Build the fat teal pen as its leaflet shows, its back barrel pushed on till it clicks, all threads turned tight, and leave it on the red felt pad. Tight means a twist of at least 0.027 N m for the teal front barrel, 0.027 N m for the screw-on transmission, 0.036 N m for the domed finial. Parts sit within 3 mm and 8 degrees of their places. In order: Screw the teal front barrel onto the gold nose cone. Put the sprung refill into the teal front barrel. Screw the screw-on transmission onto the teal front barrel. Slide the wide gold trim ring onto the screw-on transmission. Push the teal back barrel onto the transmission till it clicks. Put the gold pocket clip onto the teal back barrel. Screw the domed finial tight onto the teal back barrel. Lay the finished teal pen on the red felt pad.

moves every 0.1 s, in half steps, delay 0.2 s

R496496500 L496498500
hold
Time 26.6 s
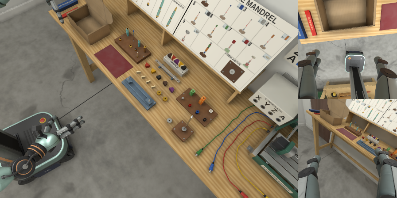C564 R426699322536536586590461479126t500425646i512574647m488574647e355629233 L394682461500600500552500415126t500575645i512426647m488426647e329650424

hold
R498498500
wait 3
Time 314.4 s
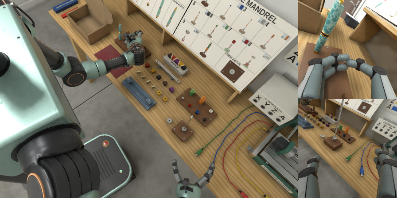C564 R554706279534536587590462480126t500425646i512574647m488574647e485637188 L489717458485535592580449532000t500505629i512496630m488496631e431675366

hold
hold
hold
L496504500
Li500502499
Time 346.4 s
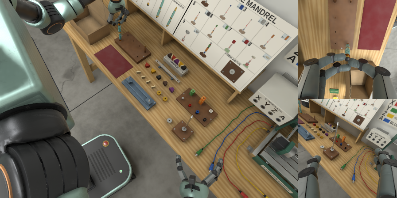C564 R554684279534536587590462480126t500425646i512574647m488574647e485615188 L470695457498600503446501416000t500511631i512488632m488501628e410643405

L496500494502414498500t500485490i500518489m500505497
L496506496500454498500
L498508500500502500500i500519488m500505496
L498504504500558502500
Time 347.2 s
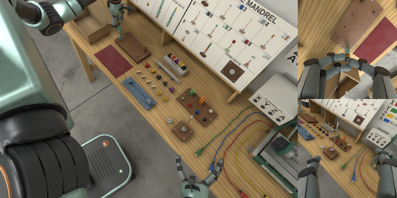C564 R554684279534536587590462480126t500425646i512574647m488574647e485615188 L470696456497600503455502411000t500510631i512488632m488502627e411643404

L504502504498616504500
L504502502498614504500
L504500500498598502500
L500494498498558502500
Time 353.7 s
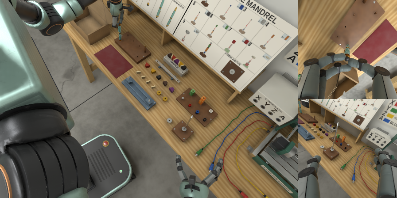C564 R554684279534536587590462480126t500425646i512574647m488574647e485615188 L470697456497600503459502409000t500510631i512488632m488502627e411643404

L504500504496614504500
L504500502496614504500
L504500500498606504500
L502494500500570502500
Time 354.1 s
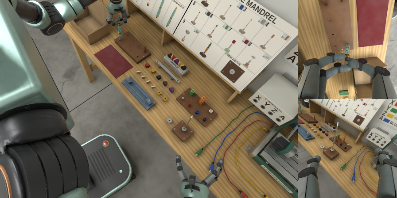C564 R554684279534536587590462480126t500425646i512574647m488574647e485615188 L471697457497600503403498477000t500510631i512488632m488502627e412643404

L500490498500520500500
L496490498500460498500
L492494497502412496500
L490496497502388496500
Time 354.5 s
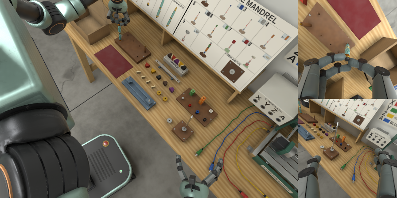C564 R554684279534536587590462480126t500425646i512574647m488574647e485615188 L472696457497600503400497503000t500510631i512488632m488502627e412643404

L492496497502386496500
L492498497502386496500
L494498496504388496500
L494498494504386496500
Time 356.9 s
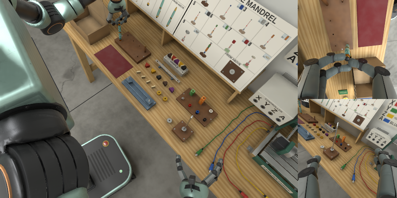C564 R554684279534536587590462480126t500425646i512574647m488574647e485615188 L471696457497600503427500432000t500510631i512488632m488502627e411643404

L496498494504394496500
L496504494502432498500
L496508498500480500500
L498506502498542500500
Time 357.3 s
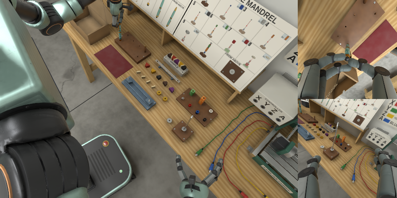C564 R554684279534536587590462480126t500425646i512574647m488574647e485615188 L470696456497600503496503400000t500510631i512488632m488502627e410644404

L500500506498588502500
L500500506498610504500
L502500504498612504500
L504500504498616502500
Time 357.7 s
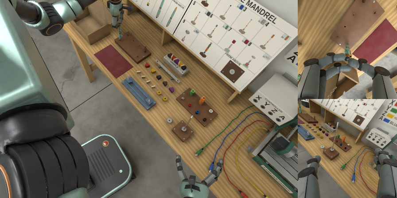C564 R554684279534536587590462480126t500425646i512574647m488574647e485615188 L470697456497600503460502408000t500510631i512488632m488502627e411643404

L504500504498614502500
L504500502498612504500
L504500500498604504500
L502500500498568502500
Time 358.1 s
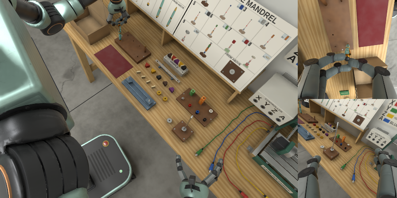C564 R554684279534536587590462480126t500425646i512574647m488574647e485615188 L471697457498600504405499469000t500510631i512488632m488502627e412643404

hold
L498500498500504500500
hold
hold
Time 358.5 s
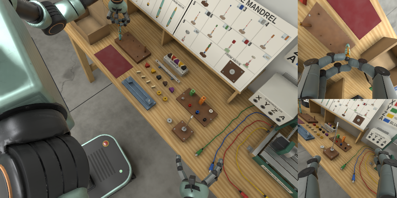C564 R554684279534536587590462480126t500425646i512574647m488574647e485615188 L472697457498600504400497508000t500510631i512488632m488502627e413643404

L498494500
L498490500500492500500
L496488500500454498500
L492492499502412496500
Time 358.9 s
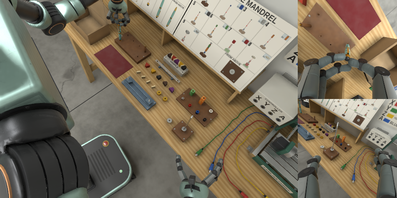C564 R554684279534536587590462480126t500425646i512574647m488574647e485615188 L472696457497600503400497506000t500510631i512488632m488502627e413643404

L490496497502392496500
L492498497502386496500
L494498496502386496500
L494498496504386496500
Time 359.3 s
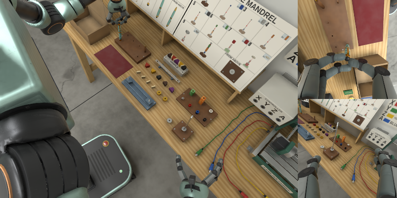C564 R554684279534536587590462480126t500425646i512574647m488574647e485615188 L471695457497600503420500440000t500510631i512488632m488502627e411643405

L494498494504386496500
L496500494502392496500
L496504496502432498500
L496508498500482500500
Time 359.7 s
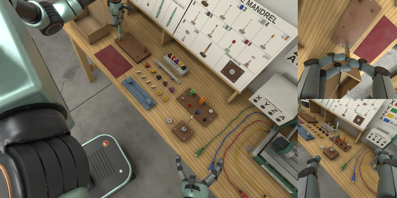C564 R554684279534536587590462480126t500425646i512574647m488574647e485615188 L470696456497600503496503400000t500510631i512488632m488502627e410643404

L498506502498542500500
L500502506498588502500
L500500506498610504500
L502500504498614504500
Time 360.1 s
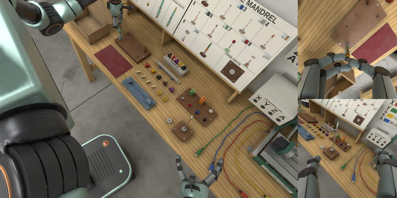C564 R554684279534536587590462480126t500425646i512574647m488574647e485615188 L470697456497600503469502405000t500510631i512488632m488502627e410643404

L504500504498614502500
L504500504498614502500
L504500502498612504500
L504500500498608504500
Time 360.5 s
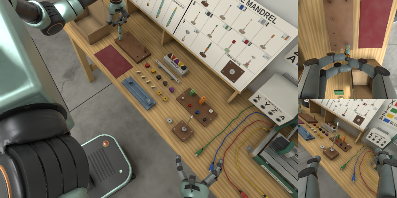C564 R554684279534536587590462480126t500425646i512574647m488574647e485615188 L471697457498600503405499468000t500510631i512488632m488502627e411643404

L502494498498568502500
L498490498498518500500
L496490500500458498500
L494492500502412498500
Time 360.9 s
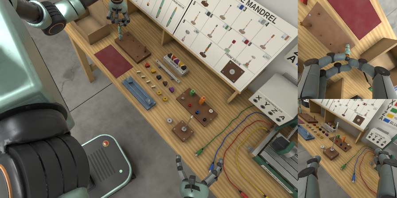C564 R554684279534536587590462480126t500425646i512574647m488574647e485615188 L472696457497600503400497507000t500510631i512488632m488502627e412643404

L492496497504390496500
L492498497504388496500
L492498495502386496500
L494498496502388496500
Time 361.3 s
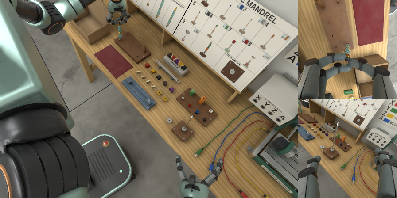C564 R554684279534536587590462480126t500425646i512574647m488574647e485615188 L471696457497600503421500439000t500510631i512488632m488502627e411643404

L494498494502386496500
L496500494502394496500
L496504496502434498500
L498508498502482500500
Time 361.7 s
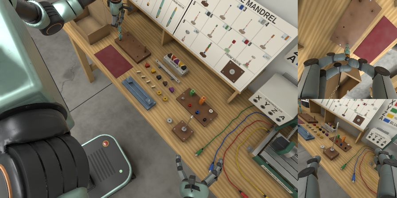C564 R554684279534536587590462480126t500425646i512574647m488574647e485615188 L470696456497600503489503401000t500510631i512488632m488502627e410643404

L498506502500542500500
L500500504498588502500
L500500506498610504500
L502500506498614504500
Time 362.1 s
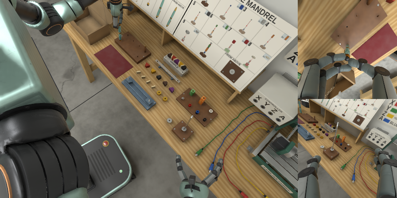C564 R554684279534536587590462480126t500425646i512574647m488574647e485615188 L470697456497600503469502405000t500510631i512488632m488502627e410643404

L502500504496614504500
L504500502496614504500
L504500502498614502500
L504498500498606502500
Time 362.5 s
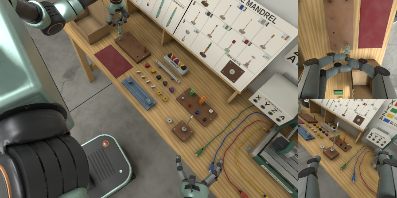C564 R554684279534536587590462480126t500425646i512574647m488574647e485615188 L471697457497600503409499458000t500510631i512488632m488502627e412643404

L500494500498568502500
L500490500500520500500
L496488500502458498500
L492494497502412498500
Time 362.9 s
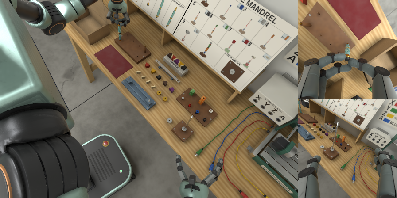C564 R554684279534536587590462480126t500425646i512574647m488574647e485615188 L472696457498600503400497507000t500510631i512488632m488502627e412643404

L492498497502392496500
L492498495502386496500
L492498495502386496500
L494498496502388496500
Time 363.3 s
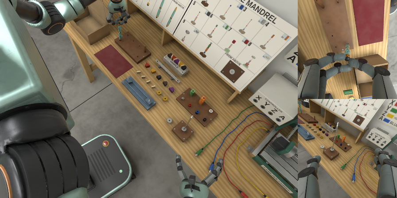C564 R554684279534536587590462480126t500425646i512574647m488574647e485615188 L471696457497600503421500439000t500510631i512488632m488502627e411643404

L494498496504388496500
L496498494504394496500
L496504496502432498500
L498508498500480498500t500486492i500521485
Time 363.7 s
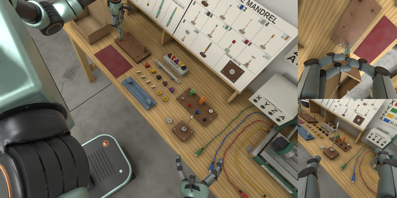C564 R554684279534536587590462480126t500425646i512574647m488574647e485615188 L470696456497600503488503401000t500510631i512488632m488502627e410643404

L500506502498542500500t500487493i500520486m500504498
L500502504498588502500t500491496i500517488m500501499
L500500506498608504500t500493497i500516490m500499500
L500500506498612504500t500492496i500517488m500501499
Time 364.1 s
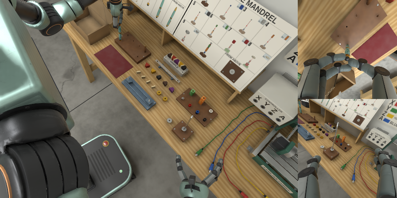C564 R554684279534536587590462480126t500425646i512574647m488574647e485615188 L470697456498600503459502409000t500510631i512488632m488502628e410643404

L502500504498614504500t500490494i500518487m500502498
L504500502498614502500t500489493i500519486m500504497
L506500502498614502500t500487493i500520486m500505497
L504500500498606504500t500486491i500521485m500505496
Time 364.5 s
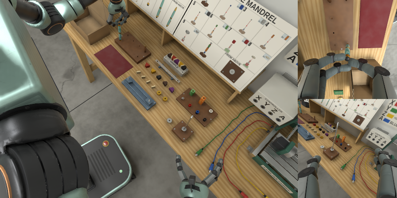C564 R554684279534536587590462480126t500425646i512574647m488574647e485615188 L471697457497600503409499458000t500511631i512488632m488502627e412643404

L502500500498568502500
L500500498498526500500
L498500500t500487493i500520486m500504498
L498500500500500500500t500491495i500517488m500501499
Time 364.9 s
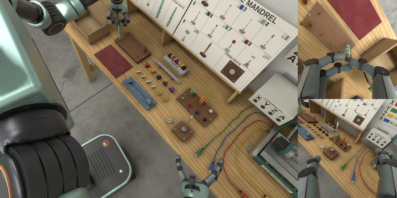C564 R554684279534536587590462480126t500425646i512574647m488574647e485615188 L472697457498600503400497508000t500510631i512488632m488502627e413643404

Lt500494497i500515490m500499500
hold
L498498498t500492496i500516489m500501499
L498494498t500491495i500517488m500502498
L498490500500490498500t500492496i500516489m500501499
L494490500502450498500t500493497i500515491m500499500
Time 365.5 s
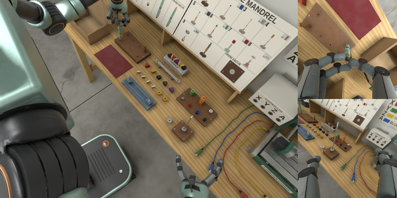C564 R554684279534536587590462480126t500425646i512574647m488574647e485615188 L472697457497600503400497508000t500511631i512488632m488501628e413643404

L492494497502408498500
L492496497502390496500t500493496i500515490m500501500
L492496497504386496500t500491495i500516489m500502499
L492498497504386496500t500489493i500517488m500503498
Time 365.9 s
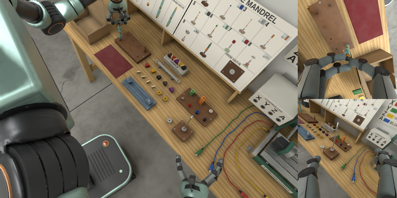C564 R554684279534536587590462480126t500425646i512574647m488574647e485615188 L471696457497600503411499455000t500511632i512489632m488501628e412643404

L494498496502388496500t500488492i500518487m500504497
L496498494502386494500t500486491i500519486
L496500494504398496500t500485490i500520485m500505496
L496504496502438498500
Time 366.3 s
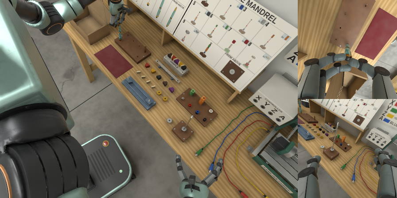C564 R554684279534536587590462480126t500425646i512574647m488574647e485615188 L470696456497600503473502404000t500511631i512489632m488502627e410643404

L498508500500488500500
L498506504500546500500t500487492i500519487m500503498
L500502506498590502500t500491495i500516489m500501500
L500500506498610504500t500492496i500515490m500499500
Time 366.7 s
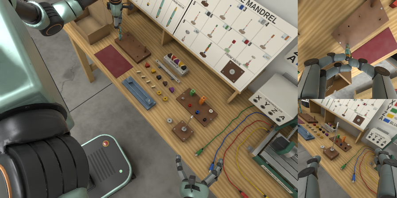C564 R554684279534536587590462480126t500425646i512574647m488574647e485615188 L470697456497600503486503401000t500511631i512489632m488502627e410644404

L502500504498616504500t500491495i500516489m500501499
L504500504498612504500t500489493i500517488m500502498
L504500502496614504500t500488493i500518488m500504498
L504500500496614504500t500486492i500519487m500504497
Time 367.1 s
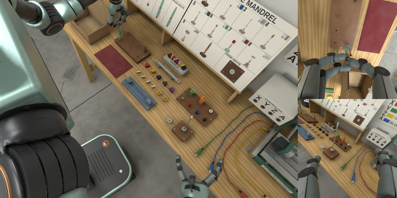C564 R554684279534536587590462480126t500425646i512574647m488574647e485615188 L471697457497600504418500442000t500511631i512489632m488501628e411643404

L504500500498604502500t500485490i500520485m500505496
L502494500498562500500
L498490498500514500500
L496490500502454498500t500487492i500519487m500503498
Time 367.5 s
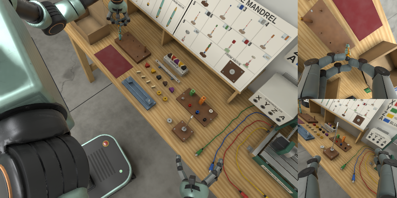C564 R554684279534536587590462480126t500425646i512574647m488574647e485615188 L472697457497600503400497507000t500511631i512489632m488502627e413643404

L492494497502408496500t500491494i500516489m500500499
L492496497502390496500t500492495i500515490m500499500
L492498497502388496500t500491494i500516489m500501499
L492498497502386496500t500489493i500517488m500502498
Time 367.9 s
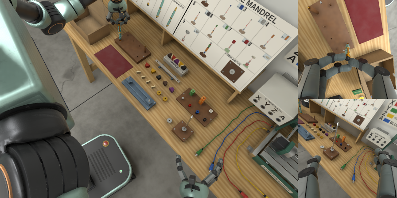C564 R554684279534536587590462480126t500425646i512574647m488574647e485615188 L471696457497600503411499455000t500511632i512489632m488501627e411643404

L494498496502386496500t500488493i500518488m500504498
L496498494504388496500t500486491i500519487m500504497
L496500494504398496500t500485490i500520486m500505497
L496504496502436498500
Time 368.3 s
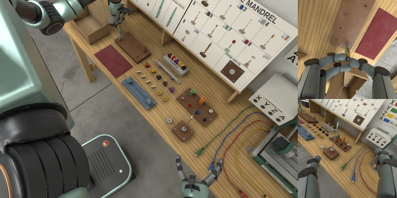C564 R554684279534536587590462480126t500425646i512574647m488574647e485615188 L470696456497600503472502404000t500511631i512489632m488502627e410643404

L496508500500484500500
L498506502500536500500t500487491i500519487m500503497
L500502504498572500500t500491494i500516489m500500499
L500500504498590502500t500493496i500514491m500499501
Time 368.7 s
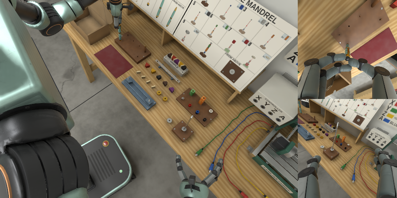C564 R554684279534536587590462480126t500425646i512574647m488574647e485615188 L470697456497600503489503401000t500511631i512489632m488503627e410644404

L500500504498592504500t500491495i500515490m500500499
L502500504498592504500t500490494i500516489m500502499
L502500504498590502500t500488493i500517488m500503498
L502500502498590502500t500487492i500518488m500504498
